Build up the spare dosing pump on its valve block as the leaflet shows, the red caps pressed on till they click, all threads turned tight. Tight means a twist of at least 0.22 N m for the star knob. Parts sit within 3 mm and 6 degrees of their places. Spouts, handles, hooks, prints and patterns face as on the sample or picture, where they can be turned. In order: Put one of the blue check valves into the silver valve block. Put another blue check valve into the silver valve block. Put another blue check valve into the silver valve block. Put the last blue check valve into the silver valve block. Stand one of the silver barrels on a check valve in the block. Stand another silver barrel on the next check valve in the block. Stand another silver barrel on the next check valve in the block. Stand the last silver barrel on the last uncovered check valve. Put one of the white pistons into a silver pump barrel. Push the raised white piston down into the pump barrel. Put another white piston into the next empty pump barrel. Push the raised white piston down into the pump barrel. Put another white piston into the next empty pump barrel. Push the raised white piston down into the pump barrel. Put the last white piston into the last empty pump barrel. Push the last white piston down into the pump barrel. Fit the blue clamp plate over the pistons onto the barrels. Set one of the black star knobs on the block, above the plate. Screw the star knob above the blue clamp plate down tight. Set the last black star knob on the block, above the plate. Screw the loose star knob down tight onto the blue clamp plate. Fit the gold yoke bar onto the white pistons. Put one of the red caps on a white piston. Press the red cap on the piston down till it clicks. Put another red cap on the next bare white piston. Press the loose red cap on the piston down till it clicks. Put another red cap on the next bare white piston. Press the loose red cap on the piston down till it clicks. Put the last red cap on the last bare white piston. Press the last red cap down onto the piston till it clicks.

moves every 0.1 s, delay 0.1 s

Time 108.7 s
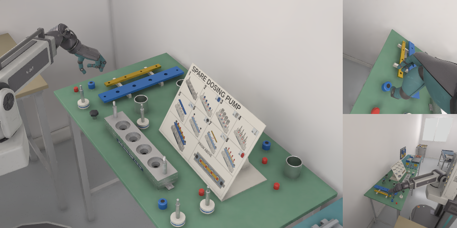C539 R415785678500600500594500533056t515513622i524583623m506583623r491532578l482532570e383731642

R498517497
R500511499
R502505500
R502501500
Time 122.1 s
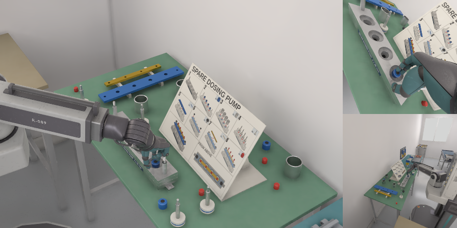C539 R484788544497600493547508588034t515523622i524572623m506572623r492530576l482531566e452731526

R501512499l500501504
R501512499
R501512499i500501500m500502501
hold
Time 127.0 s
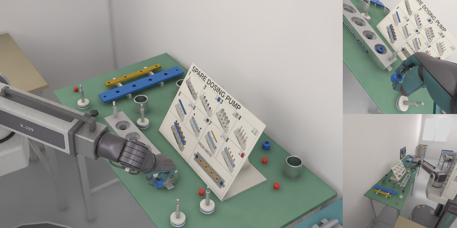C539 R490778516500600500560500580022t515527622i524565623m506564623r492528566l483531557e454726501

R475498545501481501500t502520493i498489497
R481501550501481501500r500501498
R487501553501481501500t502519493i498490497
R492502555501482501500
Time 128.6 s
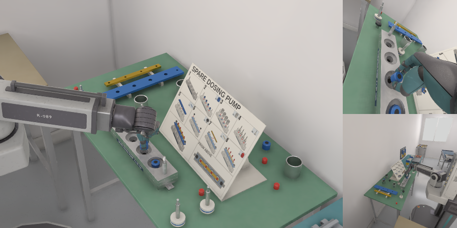C539 R477785566499600501499499600022t515527622i524565623m506564623r492529564l483531557e457731539

R500504501t501515496i498492498m500493497
R500508501500500501500t501513496i499493498
R500509501
R501508501t501515495
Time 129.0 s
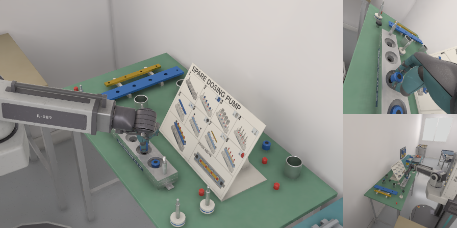C539 R477788566498600501499499600023t515527622i524565623m506564623r492529564l483531557e457734540

R501507500t502519494i498490498m500491497
R501506500t502523491i498488497m500489495
R501506500t502525491i498487497m500487495
R501506501t502524492m500488495
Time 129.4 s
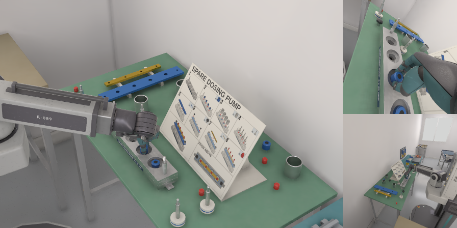C539 R477791566498600501499499600022t515527622i524565623m506564623r492529564l483531557e457736540

R500506501t502523492
R500506500t502522493i497488497
Rt502520493i497489497m500490496
R501504500t502519494i498490497
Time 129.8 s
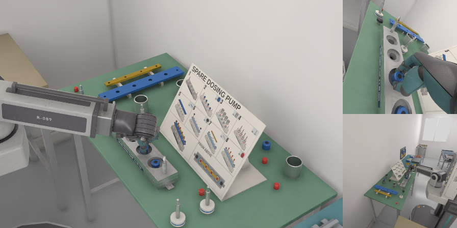C539 R477792566498600501499499600022t515527622i524565623m506564623r492529564l483531557e457737540

Rt502518494m500491496
Rt502519494m499490496
Rt501515495i498492498m500492497
R501502500t500505499i499497500m500497499r500500499
R501500500t500499500i500501500m501500500r500501500l499500500
Rm500501500r499500500l499500500
R500499500t500499500i500501500r499500500l501500500
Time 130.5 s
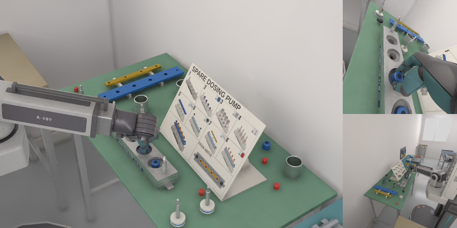C539 R477791566498600501499499600024t515526622i524566623m506565623r493529564l483531557e457736540

R500495501499500500500i500501500m500501500r500499500l501500500
R500490501498500499500t500497500i500503500m500503500
R500486500497500499500t500496500i500506500m500507500r500500503l500500502
R501485499497500500500i499505500r500501506l500500508
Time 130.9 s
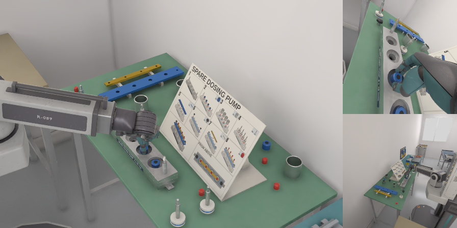C539 R476789566499600499499501600029t515524622i524568623m506568623r492529565l483531556e456733541

R501490495497500500500t500499500m500503500l500499508
R501495489496500499500t500501500l500500506
R500500486r499501503
R500503487498500500500r499501503l500501502
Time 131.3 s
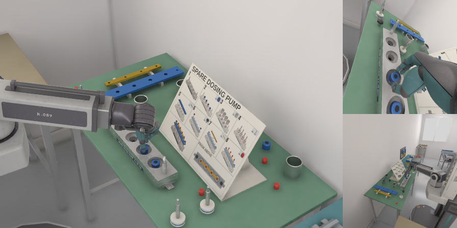C539 R477785562500600494499506600035t515522622i523572623m506572623r492530571l482530564e456729539

R501509491498500500500r499501503l500501502
R501514497r500501503l500501502
R501514500r500501503l500501502
R501513500l500501502
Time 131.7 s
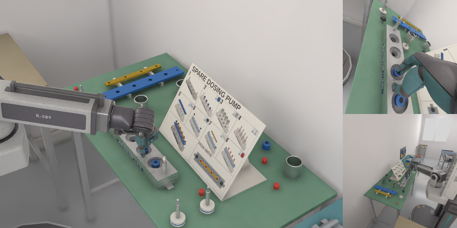C539 R476788559500600492499508600034t515523622i523572623m506571623r491531575l482531566e456732538

Rm500502501r500500502l500501504
R502510499i501501500m500503501
Rl500500502
Rm500504501l500500501
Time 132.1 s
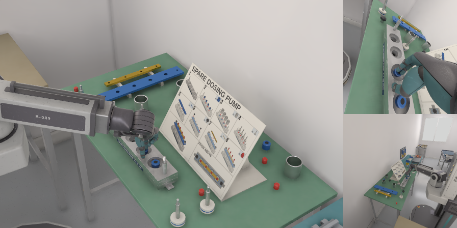C539 R476789560500600494499506600033t515523622i523571623m506570622r492531578l482532570e456733537

R501509499t500498500i501504500m500507501l500500501
R501504501t500495500i501508500m500512501
R501499506t500493500i501512500m500515501
R502495519498503500500i500513500m500515501
R504491531499507499500i500505500m500511501
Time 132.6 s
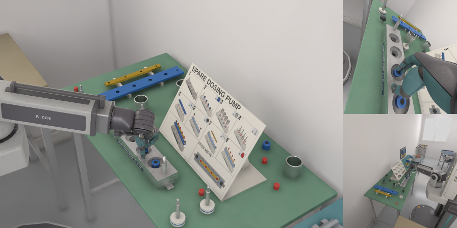C539 R476788561500600493499507600044t515519622i524577623m506577622r492531578l482532570e456732538

R505490542500510498500i499499500m500499500
R505492549501512498500i500496500m500494500
R506494554501513498500
R507495555501514498500m500496500
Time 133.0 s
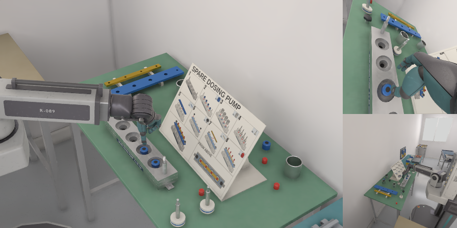C539 R478784580501600492515508599051t515515622i524580623m506582623r492531578l482532570e453729557

R508495555502514498500
R510495554502514497500
R513495554501515497500
R516494553501516497500
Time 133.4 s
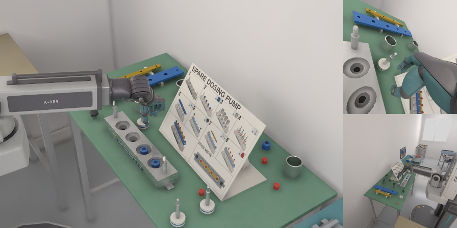C539 R482782603502600492536507593049t515516622i524580623m506580623r492531578l482532570e451727576

R520494551501516497500
R525494549501517497500
R531494546501517497500
R536494542501518497500
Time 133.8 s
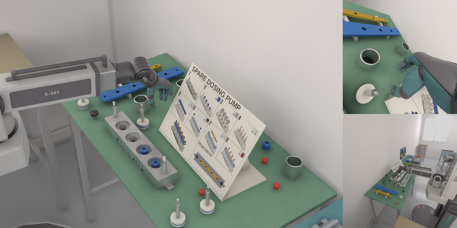C539 R490780622504600491555505583049t515516622i524580623m506580623r492531578l482532570e453726591

R542494537501518497500
R546494531500518497500
R549494526499517497500
R550495522499517497500
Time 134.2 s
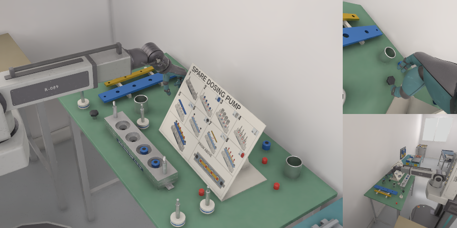C539 R509777640505599489577503563049t515516622i524580623m506580623r492531578l482532570e468724614

R548496517500516497500
R544498513500514497500
R537502510499510498500
R529505507499507499500
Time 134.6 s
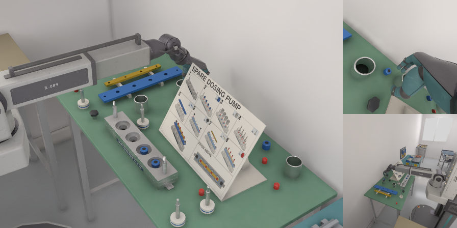C539 R528776647506599487589501545049t515516622i524580623m506580623r492531578l482532570e483724625

R517508503500504499500
R508508501
R503505500
hold
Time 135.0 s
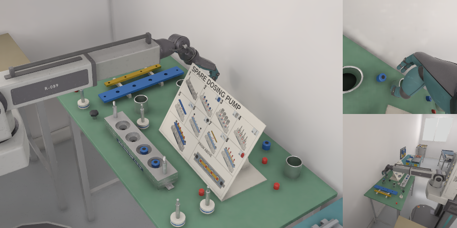C539 R535779649506599486591500541049t515516622i524580623m506580623r492531578l482532570e487727628

hold
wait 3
R500500499
hold
R501500499
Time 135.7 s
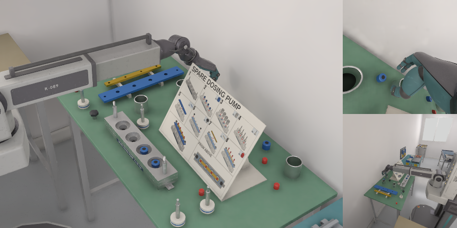C539 R535779648506599487591500541049t515516622i524580623m506580623r492531578l482532570e487727627

hold
hold
R501503501502500501500t500497500i500503500m500503500
R501507503504500502500t500496500
R501512505506500503500t500497500m500503500
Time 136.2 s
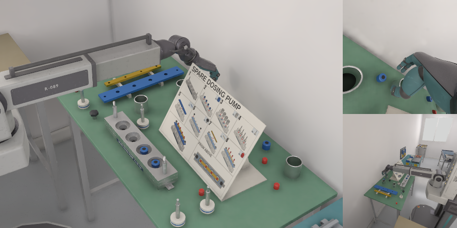C539 R535780649505599488591500541052t515514622i524581623m506581623r492531578l482532570e487728627

R501515506508500503500
R501517506507500503500
R501517504505500502500
R501514502503500501500
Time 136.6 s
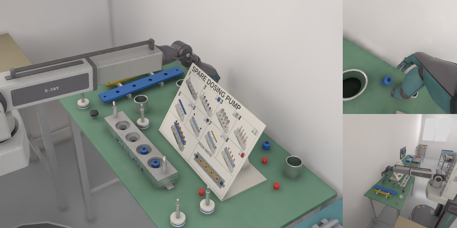C539 R535787652501600498591500541055t515512622i524582623m506583623r492531578l482532570e489734626

R501509501
R500505500
hold
hold
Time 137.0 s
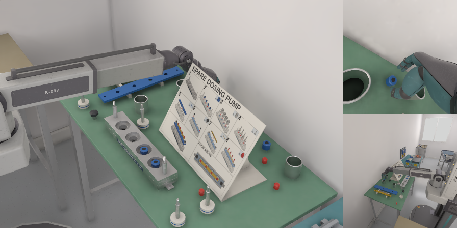C539 R535791652500600500591500541055t515512622i524582623m506583623r492531578l482532570e489737625

hold
R501504500t500503500i500494500m500497500
R500509500t500507500i500491500m500493500
R500512499t500510500i500488500m500490500
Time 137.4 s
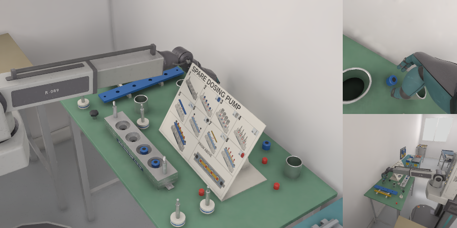C539 R535792652500600500591500541052t515514622i524580623m506581623r492531578l482532570e489737625

R500512499t500510500i500489500m500489500
R500511500i500490500m500489500
R500510500t500504500i500497500m500495500
R501507500t500505500i500497500m500495500
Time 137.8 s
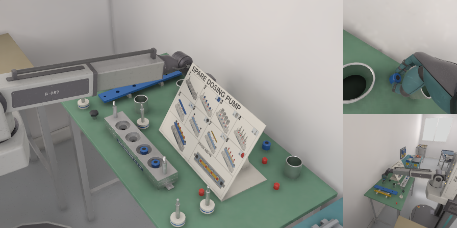C539 R534797653500600500591500541028t515524622i524566623m506568623r492531578l482532570e489742625

R501504499t500503500m500497500
R501502499t500501500
Rt501514495i498495498m500493497r500500498l501500499
Rt503529488i497487496m499486494r500499496l501499496
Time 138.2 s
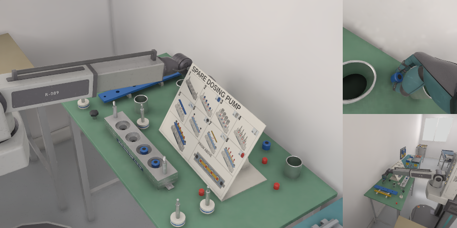C539 R535799652500600500591500541024t515526622i524565623m506565623r492531578l482532570e489744625

Rt505539480i497481494m499481491l502499496
Rt505537481m499481491r500499496l502499496
Ri498479493m499480490r500499496l502500496
R500499500t504535482r500499496l501499496
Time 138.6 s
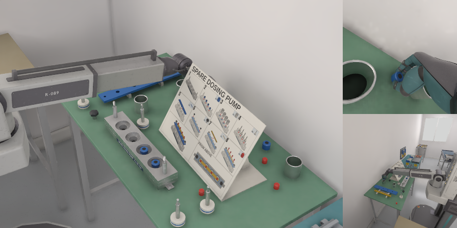C539 R535799652500600500591500541021t516529621i524565623m505565623r492530574l483531565e489744625

R500494500t503533484i497481494m500481491r500499496l501499496
R500486499t503529487i496482495m502485494r500499496l500499496
R498475498t502527489i496484496m503488495r500499496
R497466497t501524490i496485495m502488495r500499496l500500498
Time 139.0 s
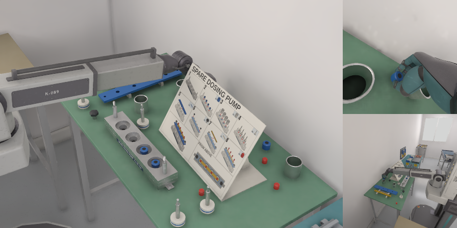C539 R534793652500600500591500541020t516529621i525566623m505564622r492529569l483530560e489739625

R495456496t501520493i496487497m501489496r500499496l500501498
R494450495t500516495i497490498m501492497r500500496
R493446495t500510497i498492498m501495498l500501498
R493446495t500512497i498491498m501494498r500500497
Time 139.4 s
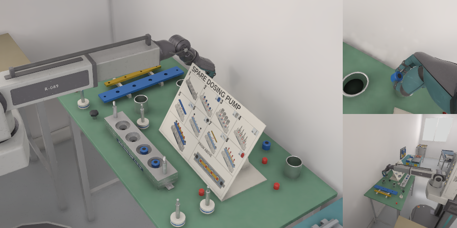C539 R532775651500600500591500541022t515528621i525566623m505564623r492528566l483531557e487726624

R493446495t500514496r500501497l501500500
R493446495t501520493i497488497m500490496
R493450495t502523491i497486496m500489495
R494456495
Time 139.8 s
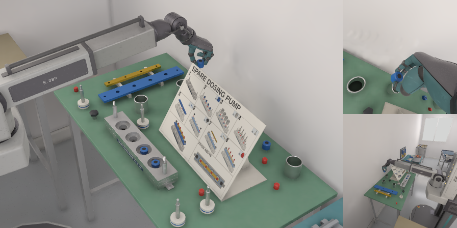C539 R528749648501600500591500541021t514528622i525565623m506564623r492529564l483531556e483701621

R495463496
R497471497t503524490i497486496m500488495
R498480498t503525490i497485496
R499486498
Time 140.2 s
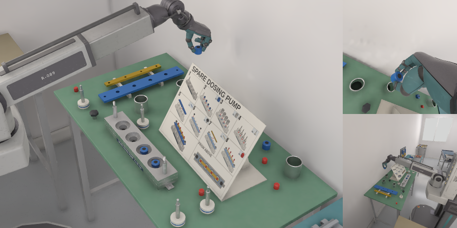C539 R526735647500600500591500541021t514529621i525565623m505564622r492529564l483531556e481689620

R500494499
Rt503524491
Rt503522492i497486496m500489496
Rt503521492
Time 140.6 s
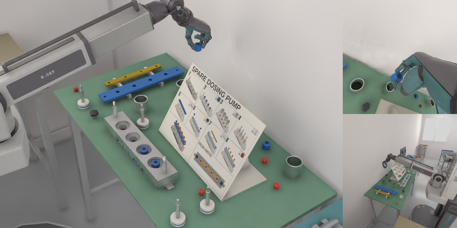C539 R526734647500600500591500541021t514529622i525565623m505564622r492529564l483531556e481688620

Rt502520493i497487496m501490496
Rt502519493m501491496 B500496500
B501490500
Rt502520493 B502483500
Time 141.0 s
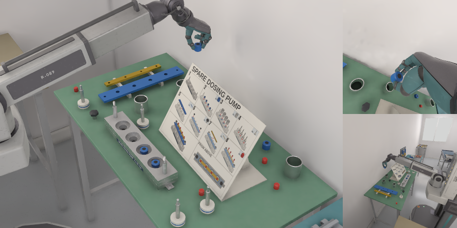C539 R527734646500600500591500541021t515528621i525565623m506564622r492529564l483531556e482688618

Rt503523491i496485496m500489495 B504476500
Rt503526490i496484496m500487495 B504470500
Rt503526489i496483495 B505464500
B506457500
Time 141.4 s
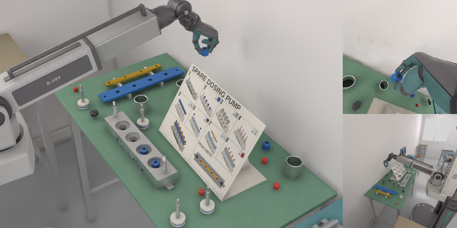C539 R535734636500600500591500541021t515529621i524565623m506564622r492529564l483531556e490688608

Rt503525490i497484495m500488495 B506451500
Rt503524491i497485496 B507447500
Rt503523492m500489496 B508442500
Rt503522492i497486496m500490496 B508438501
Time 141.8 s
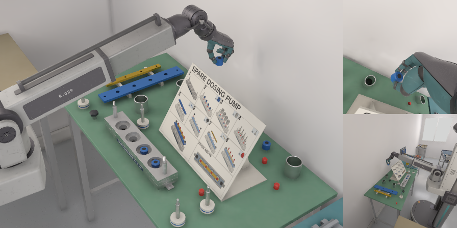C539 R547734620500600500591500541021t515528622i524565623m506564622r492529564l483531556e500688595

Rt502520492m500491496 B508435501
Rt502519493i498488496 B509432500
Rt502518494i498487497m500492497 B509430500
Rt502522492i497486496m500490496 B509428500
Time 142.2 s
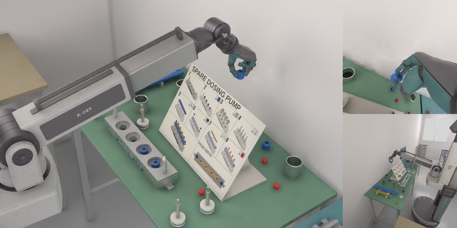C539 R564734597500600500591500541021t515528621i524565623m506564622r492529564l483531556e517688573

Rt503526489i497483495m500488495 B509428500
Rt503526490 B509428500
Rt503525490i497484495 B509429500
B509431500
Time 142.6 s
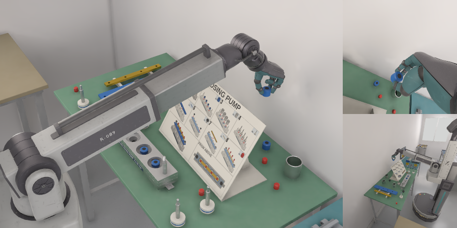C539 R586734569500600500591500541021t515528622i525565623m505564622r492529564l483531556e541688542

B509432501
B509435501
B508439500
B507444500
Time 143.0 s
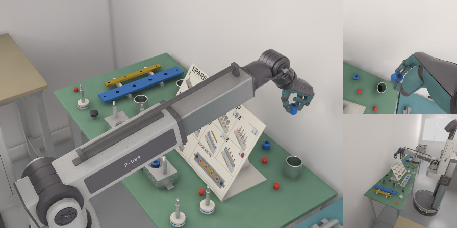C539 R604734546500600500591500541021t515528621i524565623m505564622r492529564l483531556e558688519

Rt502524491m501489496 B507448500
B506453500
B505459500
B505465500
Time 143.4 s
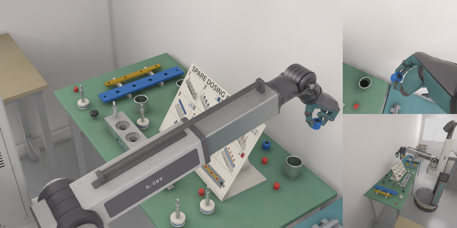C539 R616734530500600500591500541021t515528622i524565623m506564623r492529564l483531556e571688503

Rt503523492i497485496m500490496 B504471500
Rt503522492 B503478500
Ri497486496 B502485500
Rt502521492 B501492500
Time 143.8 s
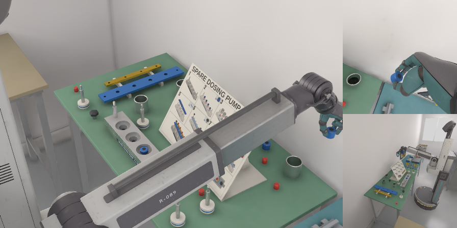C539 R623734522500600500591500541021t515528622i524565623m506564623r492529564l483531556e577688495

Rm500491496
Rt502520493
Rt502521492
Rt502522492i497485496m500490496
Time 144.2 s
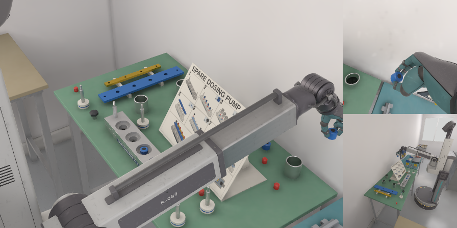C539 R623734522500600500591500541021t515528622i524565623m506564622r492529564l483531556e578688494

Rt502523492
Rt503524491m500489496
Ri497484495
Rt502523492m500490496
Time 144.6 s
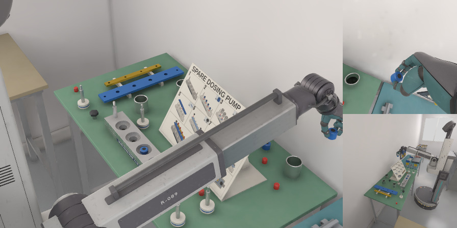C539 R623734522500600500591500541021t515528622i524565623m506564622r492529564l483531556e578688494

hold
Rt502522492i497485496
R500500500500502500500
R499500501500504500500
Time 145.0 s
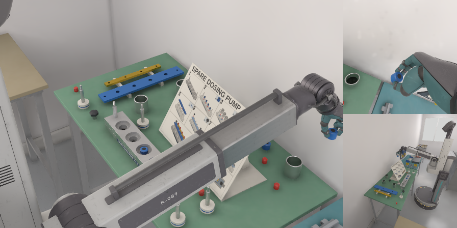C539 R623734522500600500592500540021t514528622i525565623m506564622r492529564l483531556e577688495

R498500502500508500500
R497501503500511500500
R496501504500514500500t503521493i497486496m500491497
R495501505500517500500
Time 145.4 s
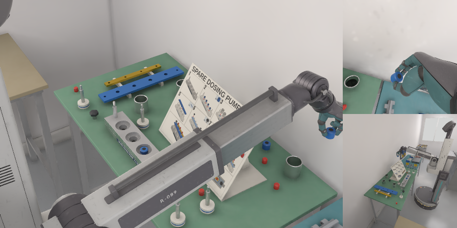C539 R621734523500600500597500525021t514528622i525565623m506564622r492529564l483531556e574688499

R494501505500519500500t503520493i497487496m500492497
R493501505500519500500
R492501505500519500500t503519493
R492501505500519500500t503521492i497486496m501491496
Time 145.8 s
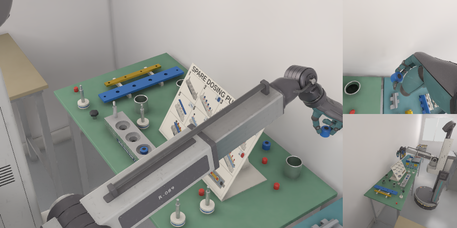C539 R618735525501600500600499497021t515528622i524565623m506564623r492529564l483531556e570689508

R490501505500519501500t503523492i497485496m500490496
R489501504500519501500t503525490i497484495m500489495
R488500503500519500500t503526490i497483495
R485499503499519500500t503525490
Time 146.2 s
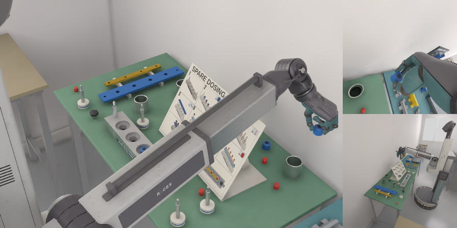C539 R613735527501600500595499468021t515528622i524565623m506563622r492529564l483531556e566689517

R478498502499517500500
R468497500500515500500m500490496
R459495496
R454494493499496501500t502524491i496484495
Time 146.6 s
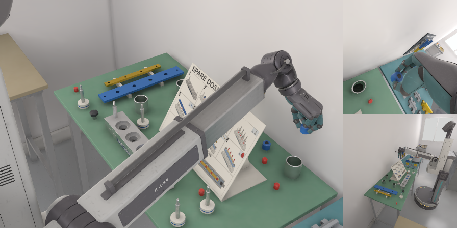C539 R599733528501600500586499449021t515528622i525565623m505563622r492529564l483531556e555688521

R456495491499487501500
R462497492500482501500t502523491m501491496
R469500495500481501500t502522492i497485496
R472502498500481500500
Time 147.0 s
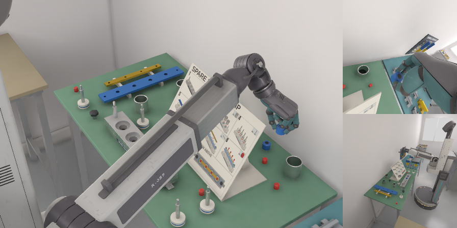C539 R583732525501600499595499468021t515528622i523565623m506564622r492529564l483531556e541687514

R473503500500481500500m500491497
R473505501500481500500t502521493
R471508504500481500500
R469511508500481500500t502520493i498486496m501492497
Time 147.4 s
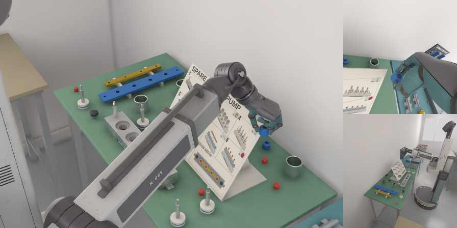C539 R569734526502600499600498499022t515528622i523565623m505564623r492529564l483531556e525690504

R476510508500485501500t502519493
R489505504i498487496m501493497
hold
R502500499501500500500t502521493i497485496m500492497
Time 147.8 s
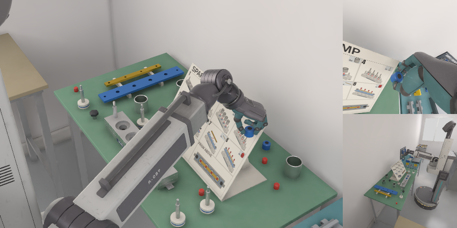C539 R562737528501600499599499513022t515528622i524565623m506564623r492529564l483531556e519692502

Rt502524491i497484495m500490496
Rt502527489i497482494m500489495
R492506506500497501500t502526490i497483495
R476516516500490500500
